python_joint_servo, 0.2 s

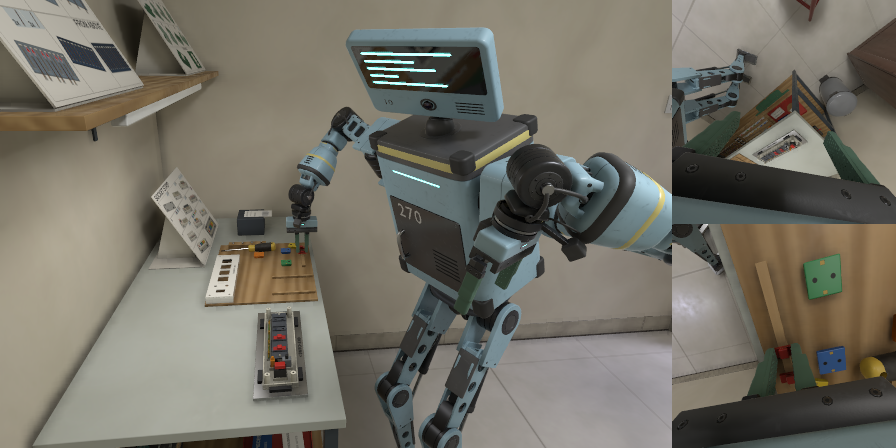R joints 70 111 -101 119 -104 42 -53, 170 -558 34, 0 0 -100, 91 -41 0, 20. L joints 10 94 34 119 116 -99 -44, 341 401 363, 5 -25 -97, 98 18 0, 110. Torso joints 464. Base. Camera 881 819 715, -49 -79 -35, -85 52 2
right.servo_j([1.220, 1.937, -1.759, 2.078, -1.806, 0.731, -0.921])
right.gripper.move(0.020)
left.servo_j([0.169, 1.632, 0.591, 2.072, 2.026, -1.731, -0.768])
left.gripper.move(0.110)
torso.move(0.464)
base.move(0.000, 0.000, 0.000)

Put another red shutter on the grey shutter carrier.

right.servo_j([1.218, 1.935, -1.762, 2.077, -1.811, 0.727, -0.918])
